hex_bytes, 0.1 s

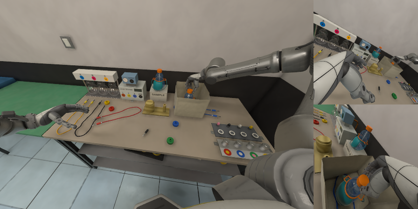R 246 430 632, 0 100 0, -53 0 85, 29, tips 15 28 134, 26 74 136, 6 71 135, -11 68 131. L -374 385 338, 92 39 -2, -2 0 -100, 91, tips 10 2 133, 25 -104 136, 6 -105 135, -11 -106 132. Base. Head -18 42. Camera 609, 0 67 74, 100 0 0

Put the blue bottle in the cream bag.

7FF7EB838800800800DE77FE80E7F78008008008008008008008008008008008008008008001FD800800800800800800800800800800800800800800800800800
